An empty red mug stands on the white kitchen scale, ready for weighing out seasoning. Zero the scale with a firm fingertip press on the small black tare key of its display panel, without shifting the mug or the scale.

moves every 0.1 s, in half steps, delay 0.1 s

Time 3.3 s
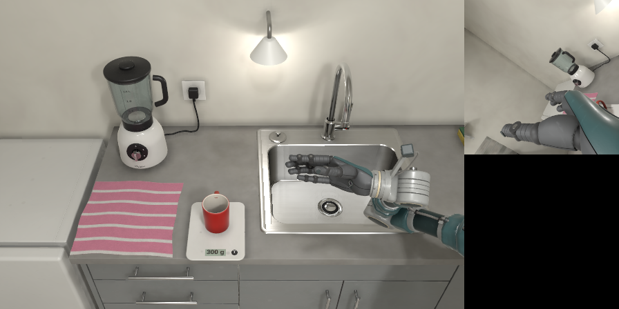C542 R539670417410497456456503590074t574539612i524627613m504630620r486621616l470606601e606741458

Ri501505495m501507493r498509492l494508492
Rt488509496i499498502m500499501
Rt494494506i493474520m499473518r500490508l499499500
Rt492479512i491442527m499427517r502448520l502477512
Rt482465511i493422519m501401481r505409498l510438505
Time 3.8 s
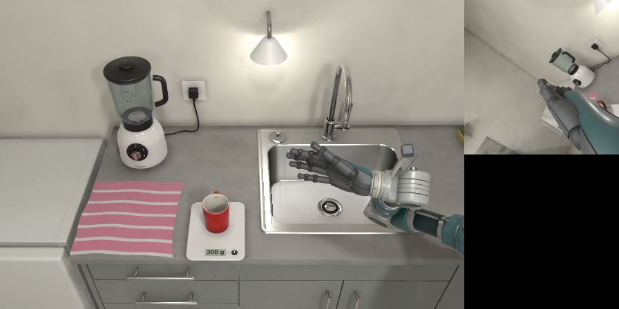C542 R539670417410497456456503590024t559600578i524633608m504645610r483640603l461617592e606741458

Rt471456500i497438506m503424453r506414459l515425476
Rt473464494m502466455r506452450l512448458
Ri500490498m501494479r502488468l507483464
Rt490490497i500496499m500499494l503499484
Rt496497497r500500495l501501494
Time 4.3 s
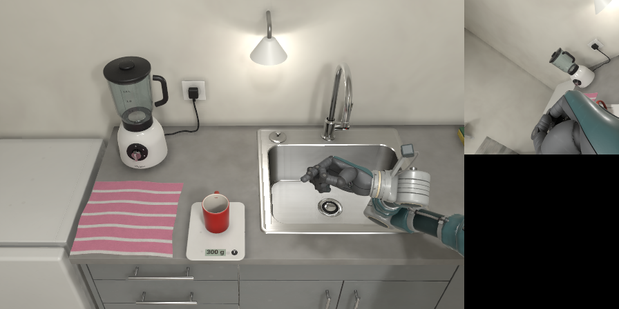C542 R539670417410497456456503590000t526548584i517555626m506544576r490540571l477538566e606741458

R503494497t497498498i501494498
R503484497e504488501
R503468497i500497499e507472501
R503454497e507458501
R504444495e499450502
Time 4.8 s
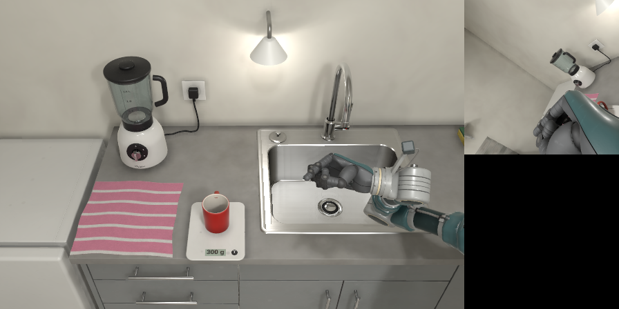C542 R539667418410497456456503590000t521545581i517548624m506543574r490540567l478539560e606737458

R503442497e494448501
R503448497e499454502
R503456497e504460501
R503456497e504460501
R503456497e504460501
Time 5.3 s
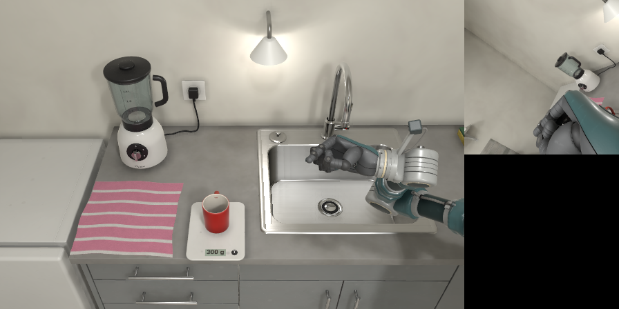C542 R539654417410497456456503590000t521545581i517548625m506543574r490540567l478539560e605725458

R503456497e504460501
R503456497e506462502
R503456497e507462501
R503464497e514466501
R504478495e514480501
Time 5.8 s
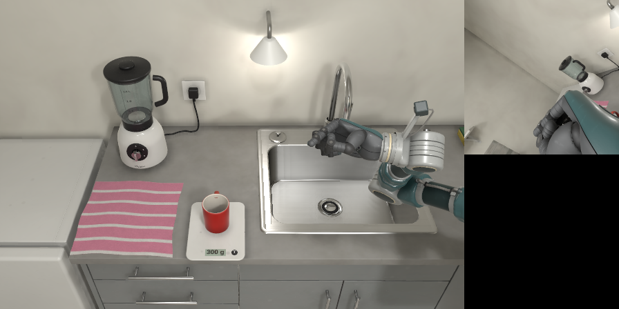C542 R539643417410497456456503590000t521545581i517548625m506543574r490540567l478539560e605713458

hold
R503498497
hold
hold
hold
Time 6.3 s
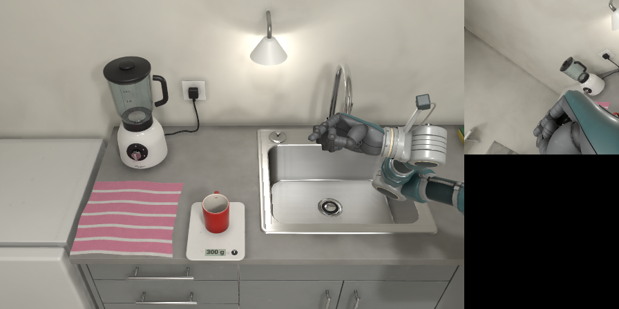C542 R539640418410497456456503590000t521545581i517548625m506543574r490540567l478539560e606711458

R498514499503502497500
R492536504504504493500
R485558509506508487500
R481572513507510485500e543528507
R477586515508512481500e548530508
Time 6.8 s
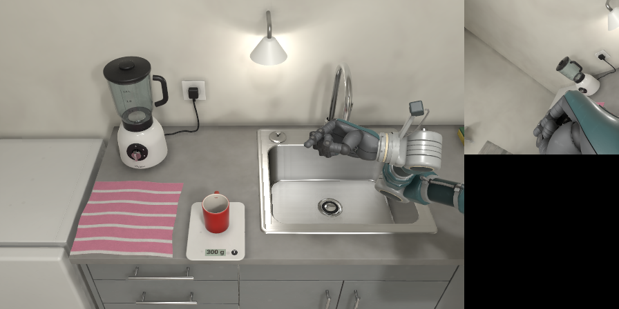C542 R537645418409500458458503591000t521545581i517548625m506543574r490540567l478539560e609714459

R476596517508512481500e550530505
R475600518509512479500e546528501
R473602517509512479500e541526500
R474600515509514479500e533522498
R474600515508514478500e527520496
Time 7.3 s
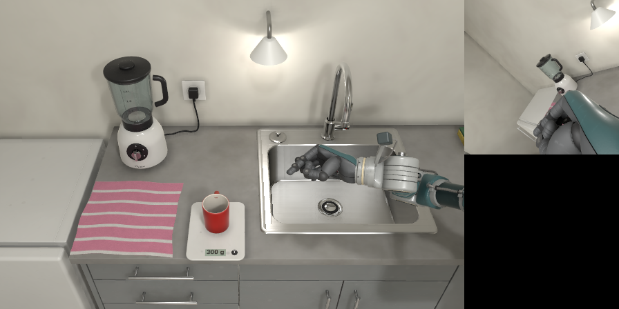C542 R530672424407521469469502595000t521545581i517548625m506543574r490540567l478539560e620721459

R476600517508512478500e524518493
R476602517509512479500e520518491
R477602515509514479500e513518490
R476602514509514479500e506518487
R476602514508512478500e503518484
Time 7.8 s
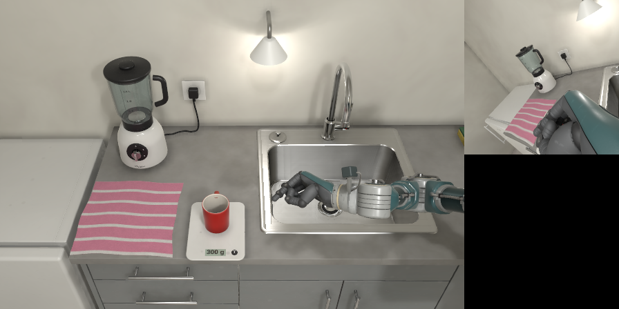C542 R523699429410539482480500598000t521545581i517548625m506543574r490540567l478539560e625726457

R477602515508512478500e500518482
R477602515509514479500e495518481
R477602515509514479500
R477602515509512479500
R479602513509512479500
